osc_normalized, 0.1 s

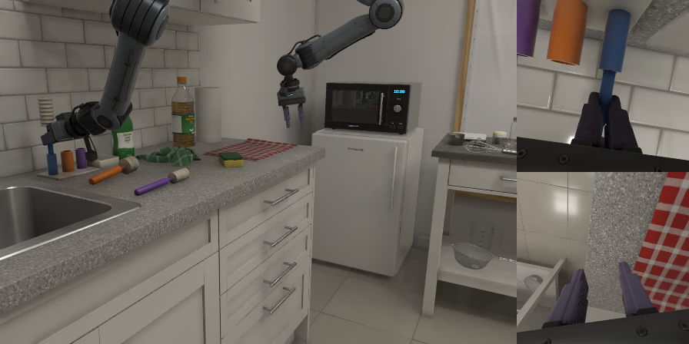R 90 -340 1028, -10 -16 -98, 95 28 -15, 40. L 586 292 1021, 94 -4 -34, 5 100 0, 12. Base. Camera -479 1092 1220, 43 -87 -24, -89 -45 1

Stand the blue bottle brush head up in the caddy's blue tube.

[0.000, 0.000, 0.000, 0.000, 0.000, 0.000, 0.16, -0.001, 0.003, -0.003, 0.000, 0.000, 0.000, 1.00, 0.000, 0.000, 0.000]
